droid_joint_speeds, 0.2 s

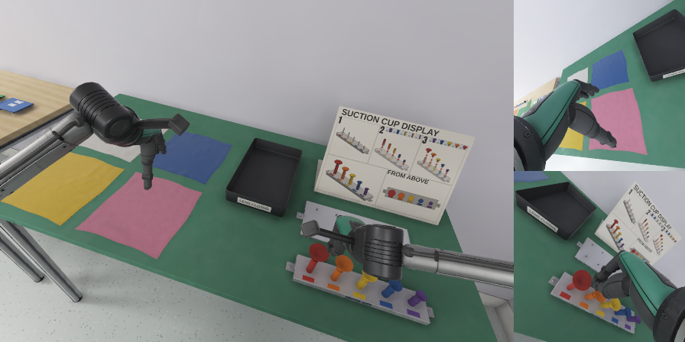R joints -30 129 33 129 63 -61 98, 479 -223 132, 4 -2 -100, 95 -32 5, 0, tips 14 43 124, 23 47 125, 6 50 125, -10 42 58, -21 41 52. L joints 91 43 -64 90 59 -84 42, 623 192 228, 0 0 -100, -100 -1 0, 96, tips 15 12 123, 21 -106 124, 4 -106 125, -13 -107 122, -28 -104 102. Torso joints 242. Base. Camera 191 21 619, 74 -11 -67, -4 -99 11

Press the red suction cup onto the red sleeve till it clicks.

[-0.17, 0.26, 0.16, -0.09, 0.04, 0.00, 0.19, 1.00, -0.003, -0.019, 0.005, 0.005, 0.010, 0.003, -0.001, 0.008, 0.004, 0.000, 0.000, 0.000, 0.000, 0.000, 0.000, 0.00, 0.00, 0.00, 0.00, 0.00, 0.00, 0.00, 0.00, 0.000, 0.000, 0.000, 0.000, 0.000, 0.000, 0.000, 0.000, 0.000, 0.000, 0.000, 0.000, 0.000, 0.000, 0.000, 0.000, 0.000, 0.000, 0.00]
